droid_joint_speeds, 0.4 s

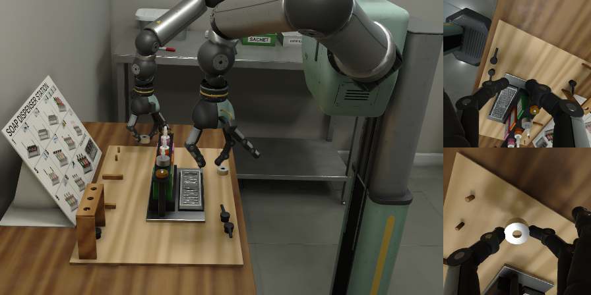R joints 98 34 -126 83 -59 10 -75, 586 -265 67, 0 0 -100, -82 -57 -1, 28, tips 0 -24 144, 23 78 145, 0 22 146, -23 87 141. L joints 134 51 -128 135 -71 17 7, 396 250 251, 0 0 -100, 94 33 0, 21, tips 0 20 145, 23 -102 129, 0 -19 147, -23 -103 129. Torso joints 836. Base. Camera 453 1257 764, -7 -90 -43, -100 5 6

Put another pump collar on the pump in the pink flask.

[0.52, -0.18, -0.01, 0.52, -0.14, 0.19, -0.93, 0.89, 0.000, 0.000, 0.000, 0.000, 0.000, 0.000, 0.000, 0.000, 0.000, 0.000, 0.000, 0.000, -0.02, 0.00, -0.01, 0.00, 0.01, -0.02, 0.00, 0.83, 0.000, 0.000, 0.000, 0.000, 0.000, 0.000, 0.000, 0.000, 0.000, 0.000, 0.000, 0.000, 0.007, 0.000, 0.000, 0.000]
